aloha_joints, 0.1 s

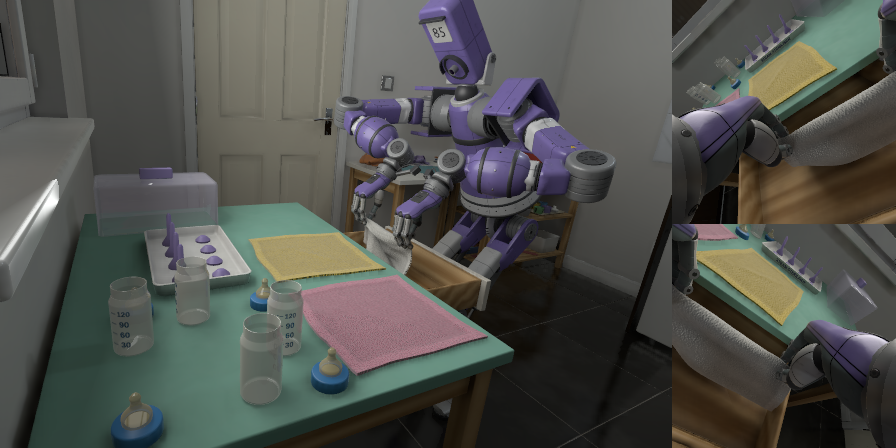R joints 119 16 -111 117 -139 83 -69, 452 37 803, 0 0 -100, 100 1 0, 2, tips 15 42 123, 20 59 126, 3 58 126, -13 52 122. L joints 70 68 -58 131 33 -71 66, 454 228 804, 0 0 -100, -100 -2 0, 1, tips 16 -42 122, 22 -59 125, 4 -58 125, -12 -53 122. Torso joints 356. Base. Camera 1076 985 1142, -46 -84 -30, -89 46 7
[1.214, 1.189, -1.011, 2.294, 0.567, -1.235, 1.143, 0.01, 0.016, -0.042, 0.122, 0.022, -0.059, 0.125, 0.004, -0.058, 0.125, -0.012, -0.053, 0.122, 2.075, 0.273, -1.939, 2.041, -2.419, 1.449, -1.201, 0.02, 0.015, 0.042, 0.123, 0.020, 0.059, 0.126, 0.003, 0.058, 0.126, -0.013, 0.052, 0.122, 0.356, 0.000, 0.000, 0.000]

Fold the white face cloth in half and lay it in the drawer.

[1.267, 1.198, -0.977, 2.315, 0.646, -1.281, 1.116, 0.00, 0.019, -0.065, 0.111, 0.020, -0.041, 0.118, 0.004, -0.050, 0.121, -0.012, -0.053, 0.122, 2.142, 0.278, -1.915, 2.056, -2.348, 1.448, -1.217, 0.00, 0.019, 0.067, 0.110, 0.020, 0.040, 0.118, 0.004, 0.048, 0.121, -0.013, 0.052, 0.122, 0.353, 0.000, 0.000, 0.000]
